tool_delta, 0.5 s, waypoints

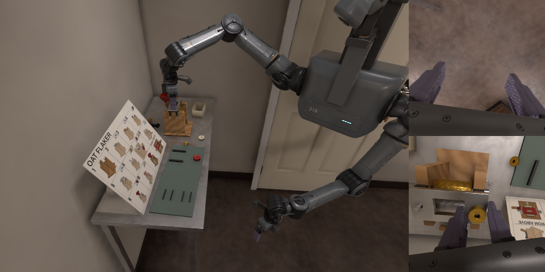R -158 586 985, 0 100 0, 20 0 -98, 33. L 276 967 511, -4 100 1, 86 3 50, 94. Base. Camera 1623, 0 63 78, 100 0 0

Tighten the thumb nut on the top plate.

R500500500500500368500 L500501501 B500500500
